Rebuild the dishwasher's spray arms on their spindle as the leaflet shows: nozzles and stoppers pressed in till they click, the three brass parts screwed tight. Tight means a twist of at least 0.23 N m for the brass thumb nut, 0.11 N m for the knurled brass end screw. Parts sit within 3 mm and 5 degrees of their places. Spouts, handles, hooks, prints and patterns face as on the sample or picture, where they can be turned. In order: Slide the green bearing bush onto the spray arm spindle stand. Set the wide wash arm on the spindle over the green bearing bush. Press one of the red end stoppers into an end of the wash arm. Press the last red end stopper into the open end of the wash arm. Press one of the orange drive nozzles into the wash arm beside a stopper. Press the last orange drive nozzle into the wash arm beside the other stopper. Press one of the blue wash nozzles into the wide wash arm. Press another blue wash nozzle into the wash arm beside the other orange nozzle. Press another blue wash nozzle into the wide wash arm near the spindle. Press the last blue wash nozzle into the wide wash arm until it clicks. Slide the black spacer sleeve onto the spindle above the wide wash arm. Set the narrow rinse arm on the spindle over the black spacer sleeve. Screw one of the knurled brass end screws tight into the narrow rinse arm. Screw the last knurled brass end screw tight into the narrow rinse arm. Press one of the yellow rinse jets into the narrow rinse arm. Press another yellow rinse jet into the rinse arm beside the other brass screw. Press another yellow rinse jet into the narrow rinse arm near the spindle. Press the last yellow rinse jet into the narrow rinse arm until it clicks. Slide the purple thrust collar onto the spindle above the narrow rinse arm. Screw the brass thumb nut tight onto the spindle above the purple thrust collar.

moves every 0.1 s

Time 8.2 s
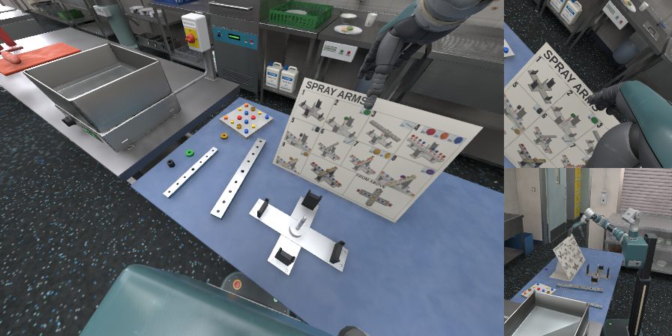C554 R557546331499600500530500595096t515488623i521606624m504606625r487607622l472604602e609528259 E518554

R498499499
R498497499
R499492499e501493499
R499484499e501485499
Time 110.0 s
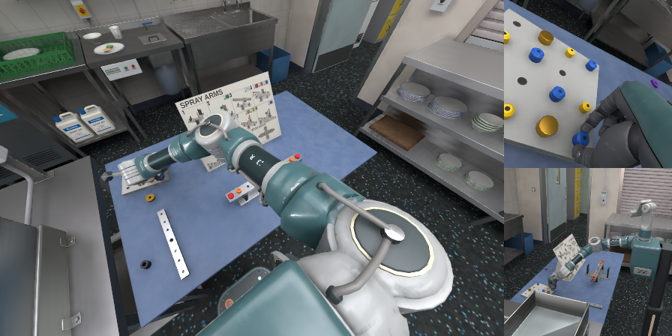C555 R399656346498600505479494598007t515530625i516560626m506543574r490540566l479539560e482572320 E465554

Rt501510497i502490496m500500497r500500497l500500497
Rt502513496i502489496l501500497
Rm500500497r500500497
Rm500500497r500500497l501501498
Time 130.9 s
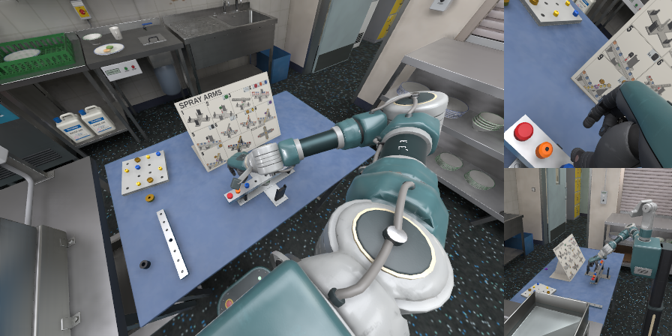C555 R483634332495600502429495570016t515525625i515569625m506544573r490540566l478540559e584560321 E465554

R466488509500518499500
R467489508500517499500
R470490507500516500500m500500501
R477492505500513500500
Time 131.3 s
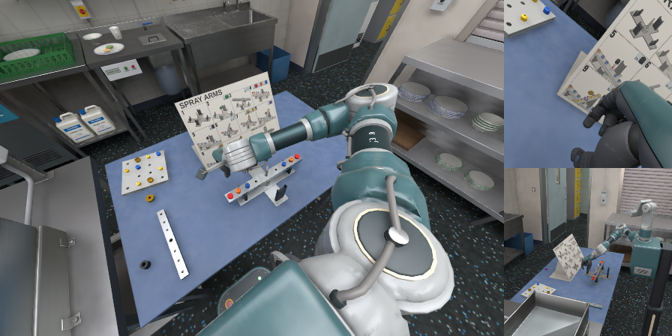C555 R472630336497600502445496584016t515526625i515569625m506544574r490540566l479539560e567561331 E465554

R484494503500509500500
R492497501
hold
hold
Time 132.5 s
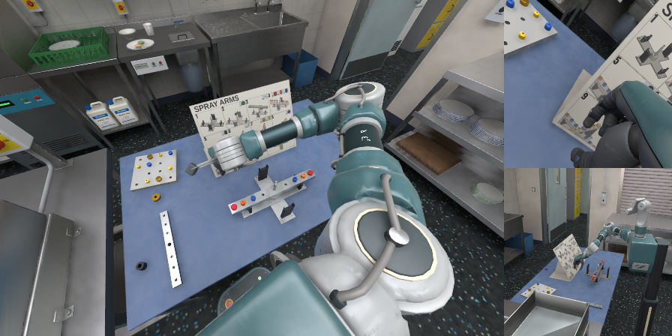C555 R468629338497600502452497588016t515526625i515569625m506544574r490540566l479539560e562562330 E465554

B523456558
B521459555
B518464548
B514472538
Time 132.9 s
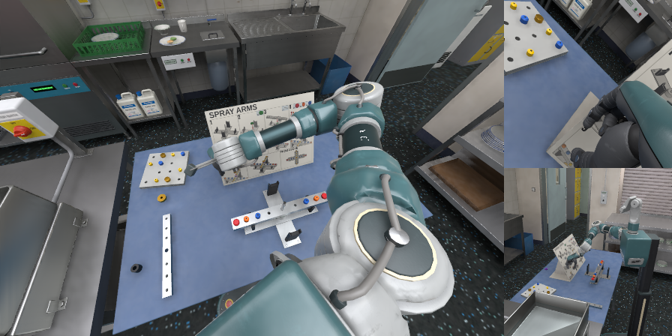C555 R468629337497600502452497588016t515526625i515569625m506544574r490540566l479539560e561562331 E465554

B509481525
B504491512
hold
hold
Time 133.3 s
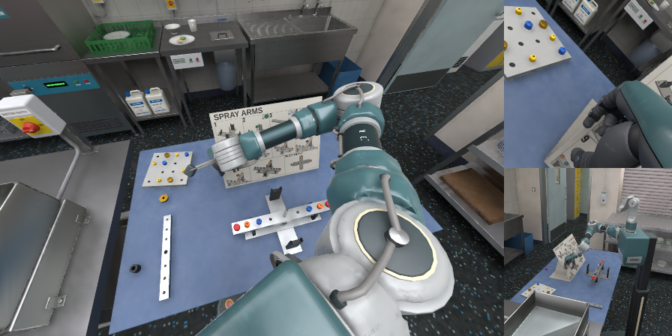C555 R468629336497600502452496588016t515526625i515569625m506544574r490540566l479539560e560562334 E465554

hold
hold
hold
hold
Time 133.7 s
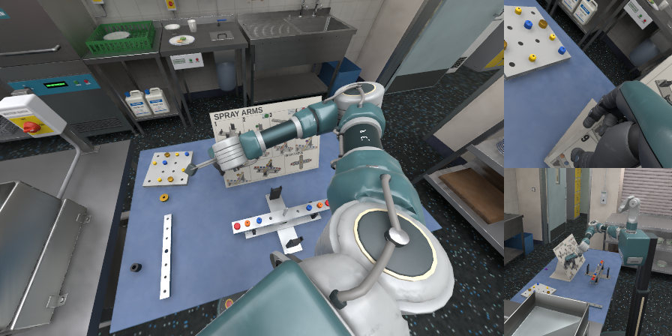C555 R468629337497600502452497588016t515526625i515569625m506544574r490540566l479539560e561562334 E465554

hold
hold
R492497498500502500500t500499500i500501500
R483495498500505500500
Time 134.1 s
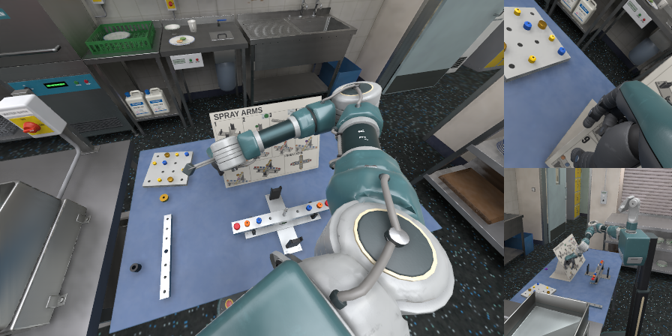C555 R466628337497600502454497589017t515525625i515569625m506544574r490540566l479539560e559562334 E465554

R469497500501508500500
R459503503501511500500
R454508510501512500500
R455512518501513500500
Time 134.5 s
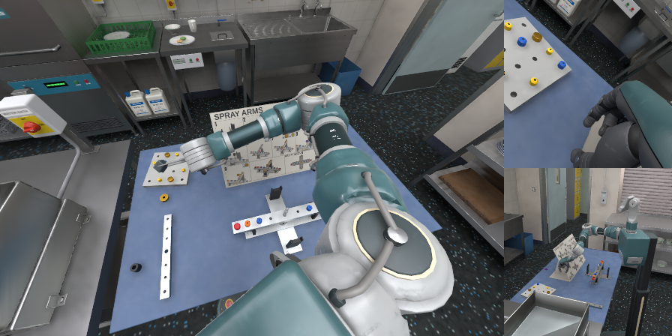C555 R450630340497600503468496595017t515525625i515570625m506544574r490540566l479539560e540565338 E465554

R460514527501514500500
R464514534501514500500
R468515538501513500500
R471516540501513501500
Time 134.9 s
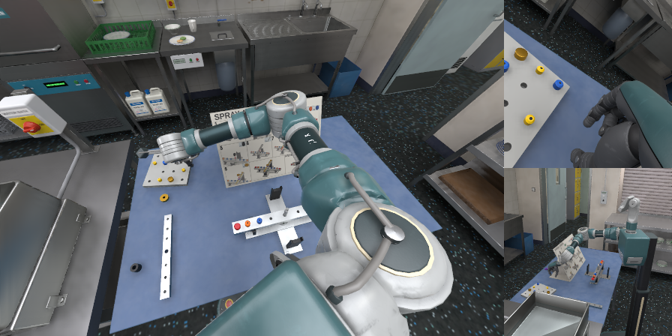C555 R435637355499600504487496599017t515525625i515570625m506544574r490540566l479539560e522569337 E465554

R473517541501513501500
R474517541501513500500
R475517539501513500500
R476516536502512500500
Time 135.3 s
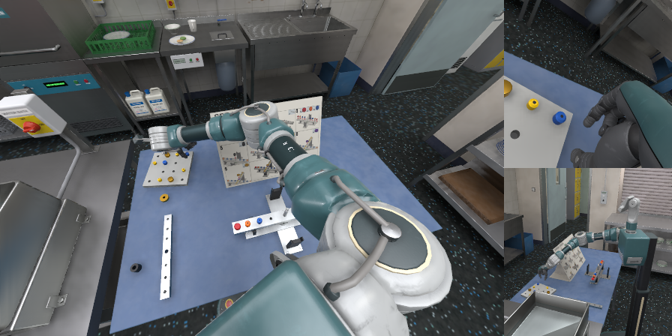C555 R425644370500600504504496600017t515525625i515570625m506544574r490540566l479539560e505574332 E465554

R481512527502509500500
R487509517501506500500
R494504508501503501500
hold
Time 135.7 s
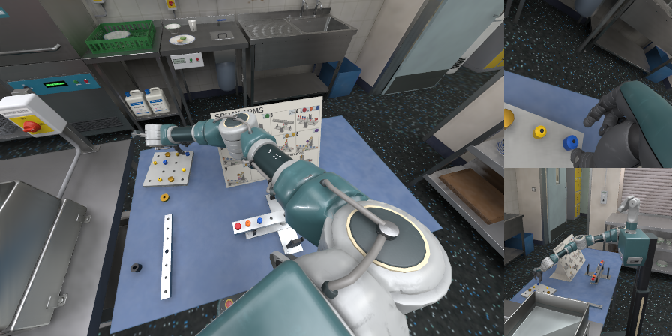C555 R419648378500600505514495599017t515525625i515570625m506544574r490540566l479539560e493577326 E465554

hold
hold
R500506499
R501513499501500500500
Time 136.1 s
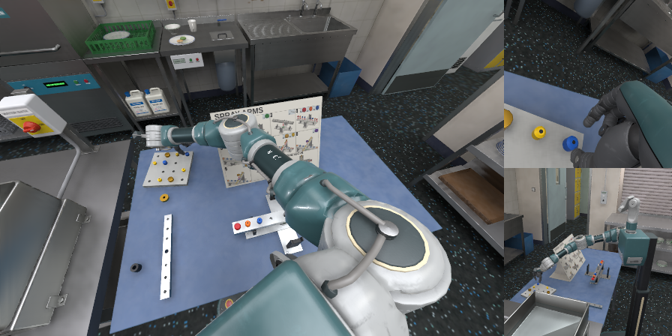C555 R419650379500600505514495599017t515525625i515570625m506544574r490540566l479539560e493577326 E465554

R501517498
R501515498t500504500i500498500
R500510498t500506500i500495500
hold
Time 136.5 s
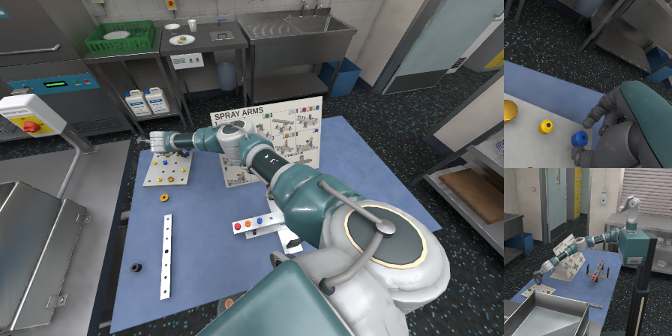C555 R420655379500600506514495599012t515529625i515567625m506544574r490540566l479539560e492580324 E465554

Rt500505500i500495500
Rt500504500i500495500
Rt500505500i500495500
Rt500501500i500499500
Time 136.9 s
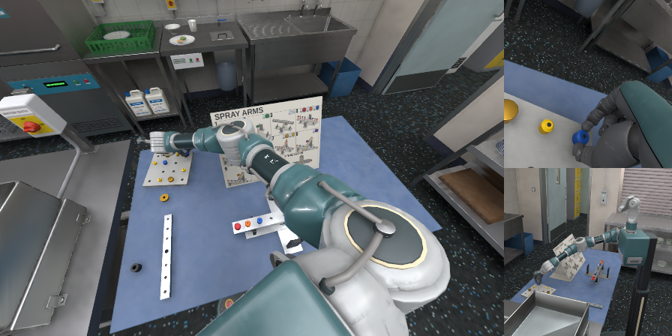C555 R420655379500600506514494599007t515532625i515563626m506544574r490540566l479539560e491580324 E465554

Rt500505498i500495498m500500499r500500499
Rt501509497i501491497m500500497r500500497l500500498
Rt501512496i502489496
Rm500500497r500500497l501500497
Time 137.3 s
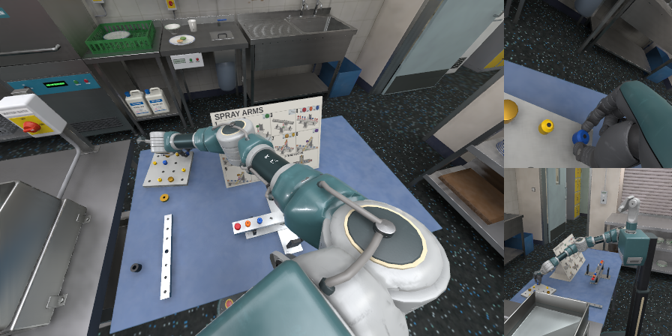C555 R420655379500600506514494599005t515533624i516562625m506544572r490540564l479539558e491580324 E465554

Rm500500497r500500497
Ri501490497m500500497l501501497
Rm500500497r500500497
hold
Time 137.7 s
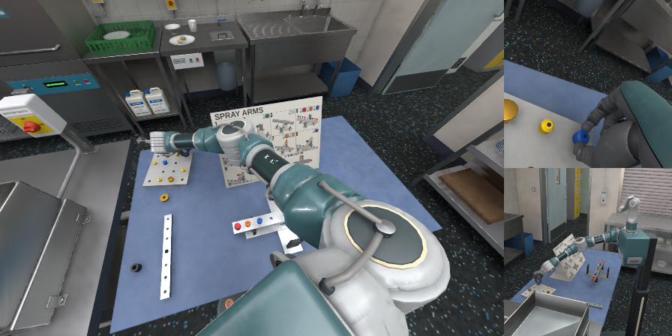C555 R420655379500600506514494599005t515533624i515562625m506544568r491540560l480540554e491580324 E465554

Rm500500497r500500497l500500498
hold
hold
R501496498m500500497r499501498l500501498
R501492498
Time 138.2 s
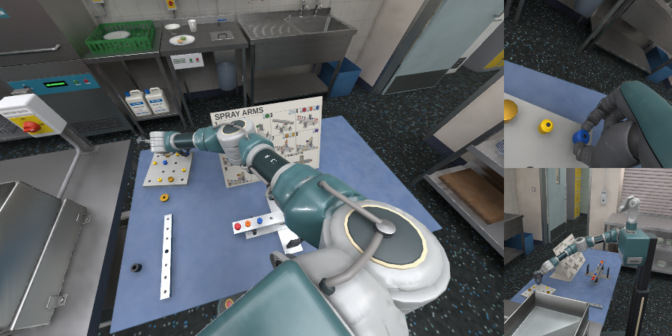C555 R420655379500600506514494599005t515533624i515562625m506544564r490541557l479540552e492580324 E465554

R500486498
R500483496500501500500
R504482487500504500500m500501499r500502499l500501499
R510483476500509500500
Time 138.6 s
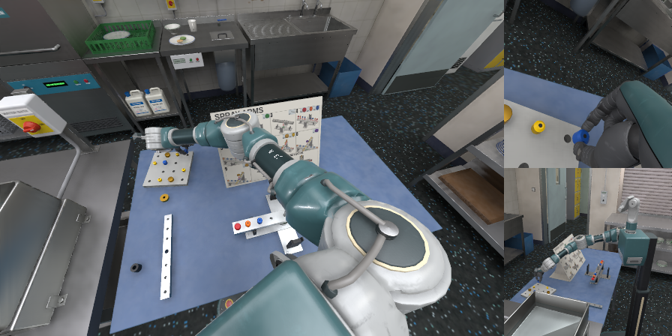C555 R420649377500600506516494598005t515533624i515562625m507545563r490541557l479541551e494577327 E465554

R517483464500514500500
R522483456500518500500
R528485454500519499500
R533486456499520499500
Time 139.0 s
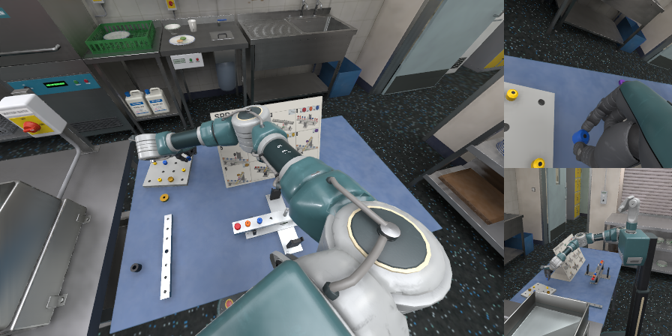C555 R431641359501600506541494591006t515533624i515562625m507545562r490543556l478542551e501575331 E465554

R537487459499520499500e516487509
R539488461499520500500e513478510
R542489465500520499500e514472510
R544491467500520499500e513474508
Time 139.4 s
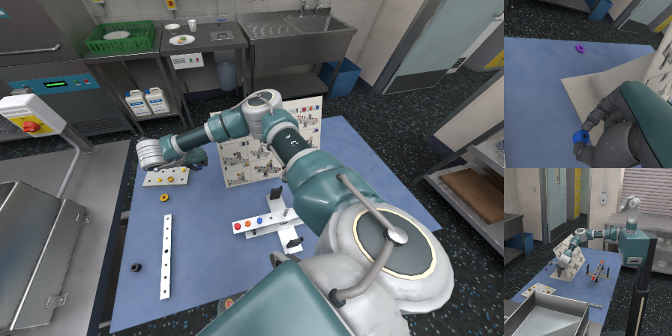C555 R448637344502600506565494576006t515533624i515562625m507545562r490543556l478542551e507567335 E465554

R545491470499521499500e516471508
R545492472499521500500e517470507
R546492474499520500500e517470506
R547493476499520499500
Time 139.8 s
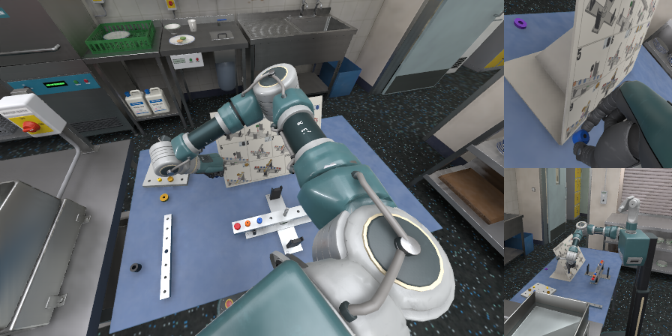C555 R467633334503600505583495555006t515533624i515562625m507545562r490543556l478542551e514555338 E465554

R547494477499521499500
R548495478499521499500
R548495479500520499500
R547496480500520500500
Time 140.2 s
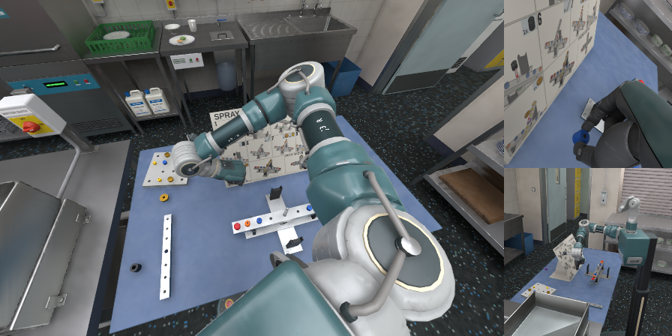C555 R487631325505600503596495529006t515533624i515562625m507545562r490543556l478542551e528555339 E465554

R547497481500520500500
R547497481499520500500
R547498482499520499500
R546499482499520499500
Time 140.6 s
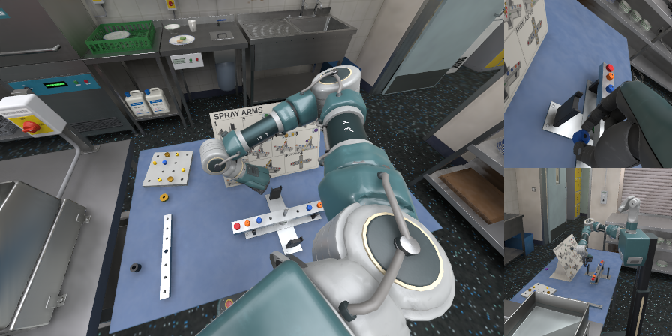C555 R507630319505600501600495501006t515533624i515562625m507545562r490543556l478542551e547556338 E465554

R546500483500520499500
R546500483500520500500
R545501483500519500500
R544503482499519499500
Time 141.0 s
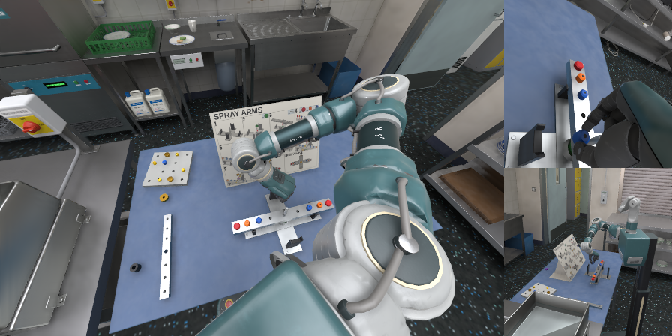C555 R526631312505600500596495473006t515533624i515562625m507545562r490543556l478542551e568557331 E465554

R541505481499519499500
R537507481500517500500
R528507483500513500500e529491480
R517507487500509499500e517490488
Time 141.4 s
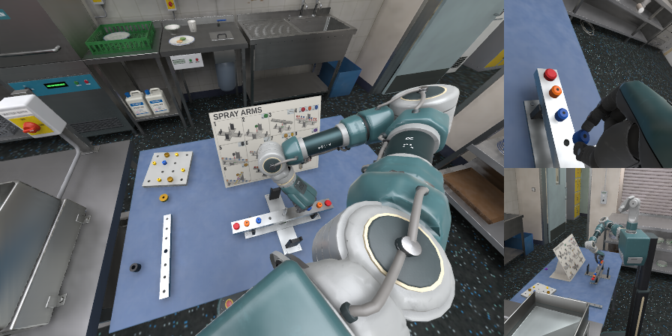C555 R539634305505600498588495452006t515533624i515562625m507545562r490543556l478542551e585556320 E465554

R506504493500505499500
hold
hold
R500499498
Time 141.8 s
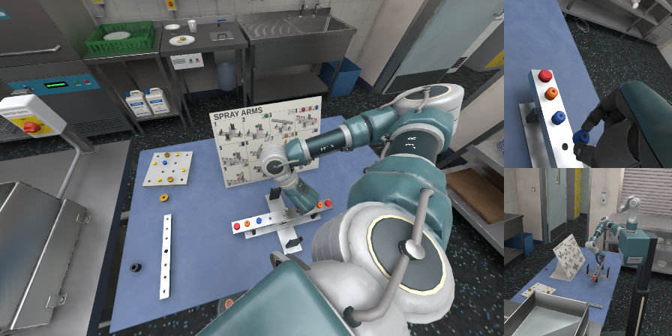C555 R540635304506600498586494450006t515533624i515562625m507545562r490543556l478542551e586555319 E465554

R500500498t501513496i502487496
R499505499t502519494i503482494
R498512499t502519493i503481493
R498515499
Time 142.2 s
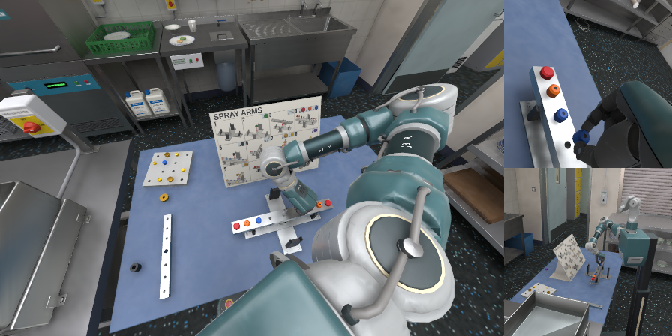C555 R540638304506600498586494450005t515534624i515562625m507545562r490543556l478542551e585556320 E465554

R499515499t502519493
R500512499
R500508499
R500507499
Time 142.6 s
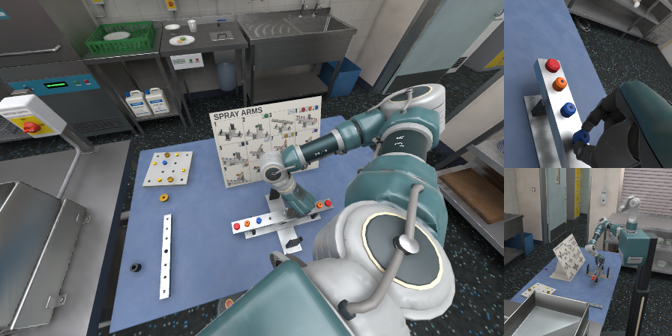C555 R540642304506600497586494450005t515534624i515562625m507545562r490543556l478542551e583557322 E465554

R500506499e502505498
R499505499
R500504499
hold
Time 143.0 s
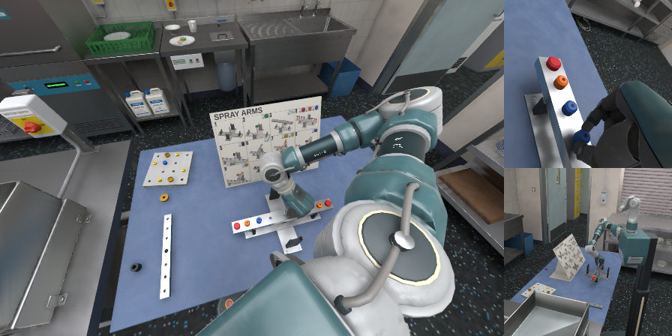C555 R540643305506600498586494450005t515534624i515562625m507545562r490543556l478542551e583559322 E465554

hold
R500504499t503527488i505473488
R500505500t504531486i506470486
R500506500i506469485
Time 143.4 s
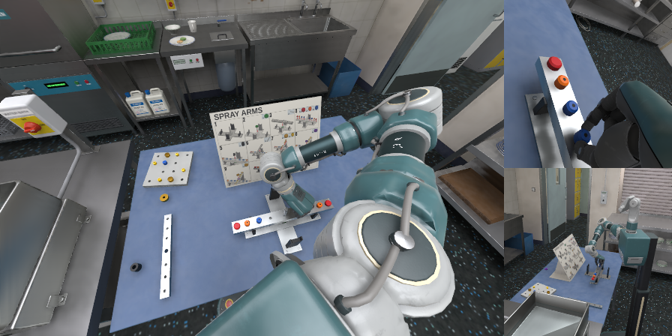C555 R540644305506600497586494450004t514535624i516562625m507545562r490543556l478542551e583559322 E465554

R500507500
R500508500
R500509500
R500507501
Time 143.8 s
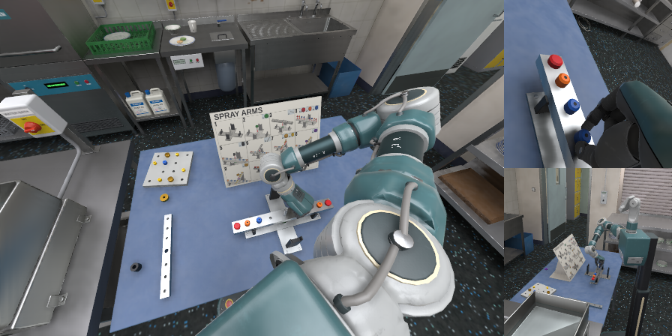C555 R540645305506600497586494450004t514535623i516562625m507545562r490543556l478542551e582559323 E465554

R501507501
hold
hold
R501504499t503516494i503483494
R500501498t501500500i500499500
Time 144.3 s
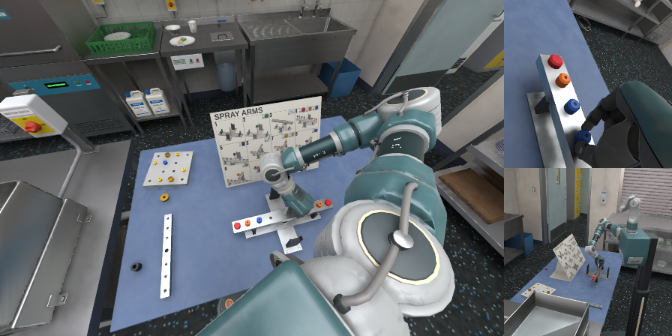C555 R540645305506600497586494450004t513535624i516562625m507545562r490543556l478542551e583559323 E465554

R500499498t500499500i500501500
R500498498t500499500i500502500
Rt500499500i500502500
R499497497t500499500i500503500
